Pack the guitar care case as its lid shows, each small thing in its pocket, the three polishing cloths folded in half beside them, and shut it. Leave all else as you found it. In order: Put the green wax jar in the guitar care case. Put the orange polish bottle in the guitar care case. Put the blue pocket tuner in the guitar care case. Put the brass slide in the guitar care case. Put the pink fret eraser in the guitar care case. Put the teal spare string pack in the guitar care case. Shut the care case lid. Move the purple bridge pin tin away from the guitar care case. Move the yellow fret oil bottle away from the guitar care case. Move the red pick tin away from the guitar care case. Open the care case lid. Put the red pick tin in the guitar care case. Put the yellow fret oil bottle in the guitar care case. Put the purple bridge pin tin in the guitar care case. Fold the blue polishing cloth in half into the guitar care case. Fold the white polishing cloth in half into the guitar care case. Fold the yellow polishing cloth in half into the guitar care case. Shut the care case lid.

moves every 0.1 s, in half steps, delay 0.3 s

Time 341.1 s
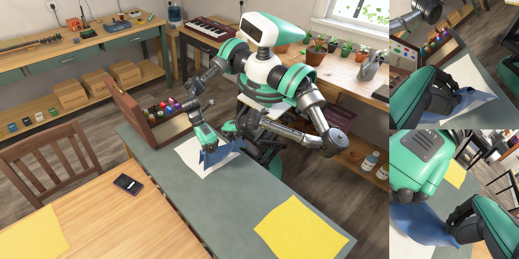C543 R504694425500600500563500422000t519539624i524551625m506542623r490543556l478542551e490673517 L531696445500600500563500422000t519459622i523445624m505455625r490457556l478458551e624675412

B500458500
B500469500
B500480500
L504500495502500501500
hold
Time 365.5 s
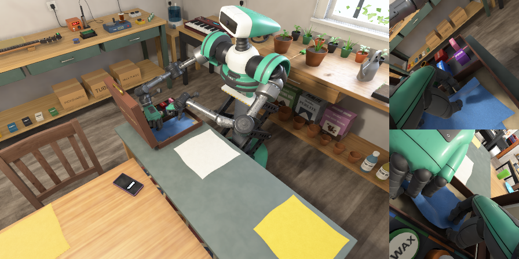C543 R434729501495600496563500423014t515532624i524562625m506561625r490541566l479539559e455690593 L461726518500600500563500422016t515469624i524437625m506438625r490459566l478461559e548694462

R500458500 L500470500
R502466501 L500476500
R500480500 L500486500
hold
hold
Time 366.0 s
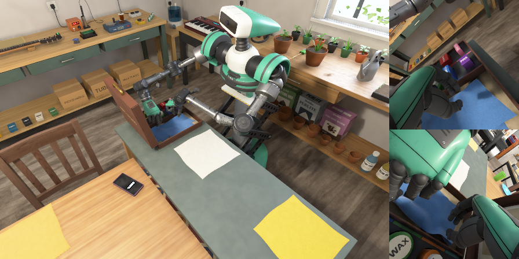C543 R434719501495600496563500423014t515532624i524562625m506561625r490540566l478539560e454687593 L461718518500600500563501422016t515469624i524437625m506438625r490459566l478461559e546691461

hold
L507502501501500498500
L517504501504500498500
L530506501507500498500
L540508504511502496500e532514482
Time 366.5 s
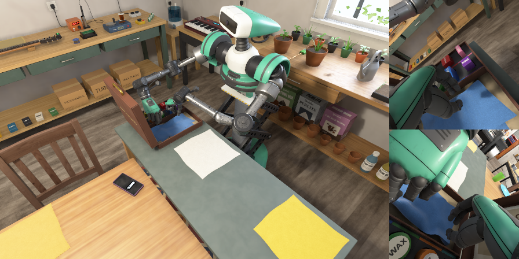C543 R434717501495600496563500423014t515532624i524562625m506561625r490540566l478539560e453686593 L462717518500600501563501422016t515469624i524437625m506438625r490459566l478461559e546691461

L546510504512502497500
L543514504512500497500
L537520504511500496500
L532526505508500496500
L522530505
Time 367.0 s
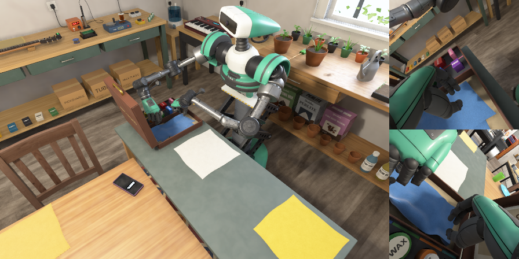C543 R434717501495600496563500423014t515532624i524562625m506561625r490540566l478539560e453687593 L471720519502600509562506422016t515469624i524437625m506438625r490459566l478461559e553694458

L513530503501500498500
L507522501
L503514500
hold
hold
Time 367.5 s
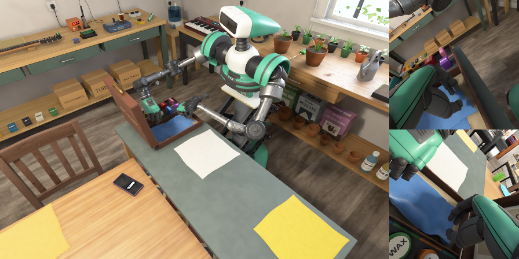C543 R434717501495600496563500423014t515532624i524562625m506561625r490540566l478539560e453687593 L477727521504599514563508423016t515469624i524437625m506438625r490459566l478461559e561699457

hold
L502500501
hold
L500502500
L500504500
hold
L502502501
L500502500
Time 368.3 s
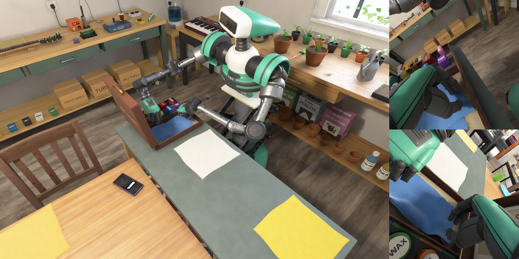C543 R434717501495600496563500423014t515532624i524562625m506561625r490540566l478539560e453687593 L478729521504599514563508423016t515469624i524437625m506438625r490459566l478461559e562700457

L500502500
L500502500
L502504501
hold
L502502501
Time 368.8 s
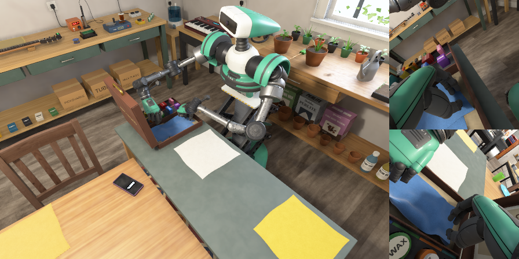C543 R434717501495600496563500423014t515532624i524562625m506561625r490540566l478539560e453687593 L478729521504599514563508423016t515469624i524437625m506438625r490459566l478461559e562700457

L500502500
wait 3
L503502497
L506502492
L509502489
L511502486t500502501
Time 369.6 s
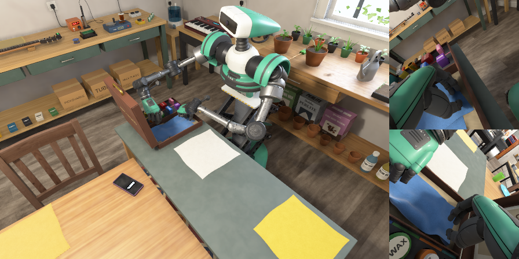C543 R434717501495600496563500423014t515532624i524562625m506561625r490540566l478539560e453687593 L478730521504599514563508423016t515469624i524437625m506438625r490459566l478461559e562700457

L514502486
L514502486
L511502486t500505501
L509504489
Lt499506502
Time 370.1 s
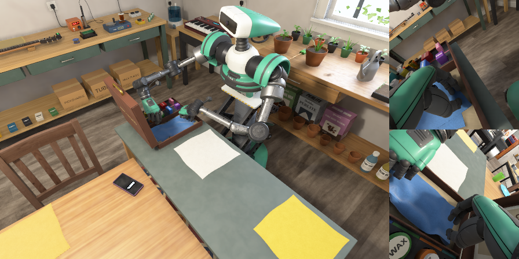C543 R434717501495600496563500423014t515532624i524562625m506561625r490540566l478539560e453687593 L480730518504599514563508422013t515465624i524437625m506438625r490459566l478461559e565700455

Lt499507502
Lt499508502
L501504498t499509502
Lt499510502
L500504490
L500504484t498510501
L498504480t498511501
L497504482t497511501
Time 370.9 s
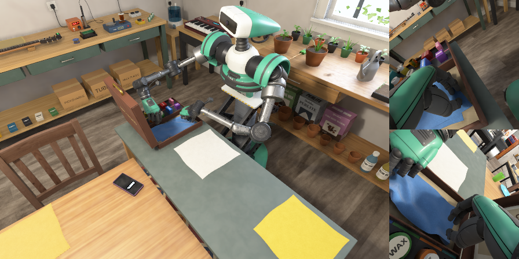C543 R434717501495600496563500423014t515532624i524562625m506561625r490540566l478539560e453687593 L482730516504599514563508423013t516466624i524437625m506438625r490459566l478461559e567700454

L497504488
Lt496509501
Lt497505501
Lt498495499i500503499m500503499r500500499l500500499
R501498498 Lt499488497i499506498m500506498r500500497l500500497
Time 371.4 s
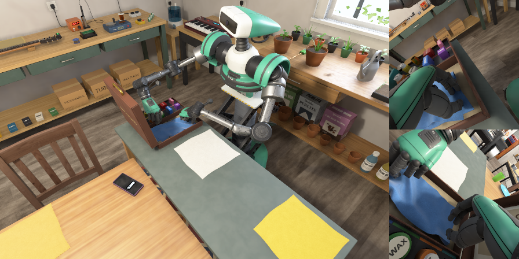C543 R434717501495600496563500423014t515532624i524562625m506561625r490540566l478539560e453687593 L481730513504599514563508422017t517470624i524437625m506438625r490459566l478461559e568699454

R503492497 L500496497t500485495i499507498m500507497l501500497
R505482494503500500500 L499484502499500502500t500489496r500500497
R513468487505500497500 L500462503495500503500t500498500i500501500m500501500r500500497l501499498
R522460479505500494500 L502448501490500502500t498512504i501494502m500493503r500500502l500500502
R529468470505500494500 L505448497490500502500r500500505l500501504
R520484478 L505468497
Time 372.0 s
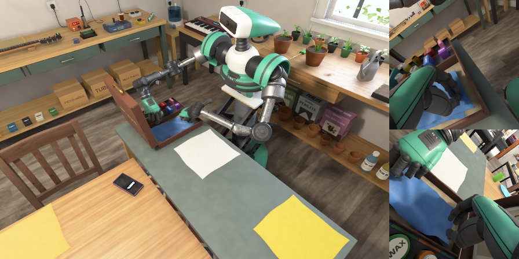C543 R435715500496600497563501423014t515532624i524562625m506561625r490540566l478539560e453685590 L481728512504599513563508422000t517456620i523444623m506445622r490459562l479460556e567698453

Lt500504501r500500502
Li500499500
Rt500498500i500502500m500503500 Li500499500
R504498495t500492500i500508500m500508500 L505496497t500506500i500493500m500494500
R513498487t500487500i500513500m500513500 L510492490497500500500t500512500i500488500m500488500
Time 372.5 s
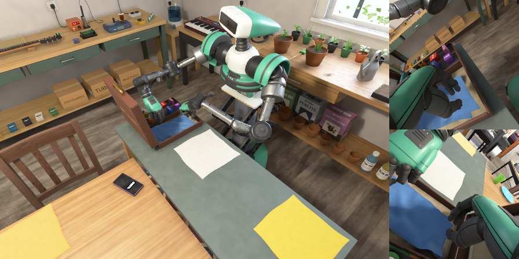C543 R440709496499600500563501422014t515532624i524562625m506561625r490540566l478539560e452684586 L482720512502600508563505422015t515468624i524438625m506438625r490460566l479461560e565695451

R525498472t500483500i500516500m500516500 L521484481496500502500t500516500i500484500m500484500
R538496459t500486500i500513500m500514500 L531476471494500501500t500515500i500486500m500486500
R544494451i500508500m500508500 L538474466493500502500m500491500
R547494448 L538474466493500502500
R547496448 L537480463494500501500
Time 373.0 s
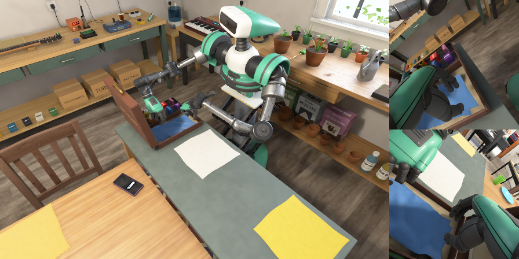C543 R443709492499600500563501423044t515517624i524577625m506577625r490540566l478539560e453684581 L485717509501600506563504422043t515482625i524424625m506424625r490460566l479461560e569694449

R546498449 L538486462496500499500
R544502448 L538496462497500500500
R546506449501500498500 L538502459497500500500
R543512450 L537508458
R543516450 L537512458
